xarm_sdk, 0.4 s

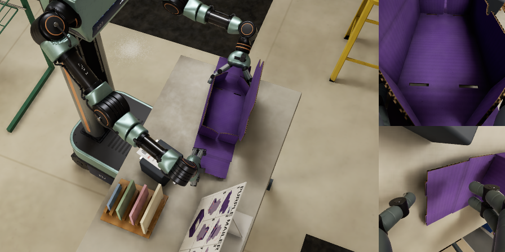R 615 -228 56, -8 55 -83, -30 78 54, 72, tips 0 -45 145, 12 44 147, -12 44 147. L 547 130 51, 17 -86 -49, -93 -30 20, 126, tips 0 86 138, 12 -85 139, -12 -77 145. Base. Camera 1075 -945 1767, -29 42 -86, 85 52 -3
right.set_servo_cartesian([615.4, -228.2, 56.4, 147.0, 5.9, -162.8])
right.set_gripper_position(486)
right.move_thumb(0.0, -44.9, 144.9)
right.move_index(11.5, 44.0, 146.9)
right.move_middle(-11.5, 44.5, 146.9)
left.set_servo_cartesian([547.2, 129.6, 50.9, 157.3, -58.0, -52.6])
left.set_gripper_position(850)
left.move_thumb(0.0, 86.3, 138.4)
left.move_index(11.5, -85.3, 139.3)
left.move_middle(-11.5, -76.8, 145.3)
base.move(0.0, 0.0, 0.0)

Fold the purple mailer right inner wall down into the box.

right.set_servo_cartesian([609.7, -201.3, 42.0, 147.1, 6.2, -162.5])
right.set_gripper_position(487)
right.move_thumb(0.0, -45.2, 144.9)
right.move_index(11.5, 43.9, 147.0)
right.move_middle(-11.5, 44.4, 146.9)
left.set_servo_cartesian([547.4, 129.6, 50.7, 156.9, -58.0, -52.3])
left.move_thumb(0.0, 74.6, 144.5)
left.move_index(11.5, -85.3, 139.4)
left.move_middle(-11.5, -59.3, 151.2)
